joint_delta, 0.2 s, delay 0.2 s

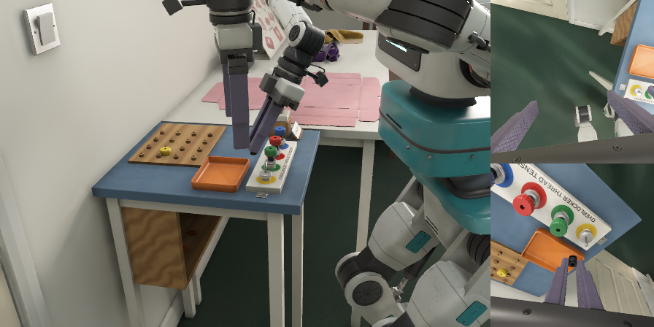R joints 106 34 -110 133 -118 74 96, 423 -94 99, 48 7 -87, -15 99 -1, 15. L joints 118 33 -98 87 -67 98 -126, 481 166 257, 0 0 -100, 0 -100 0, 128. Torso joints 279. Base. Camera 544 917 561, -9 -89 -45, -99 12 -4

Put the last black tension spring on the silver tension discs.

R477441509516489544593497 L500500500501500500500500 B500500500
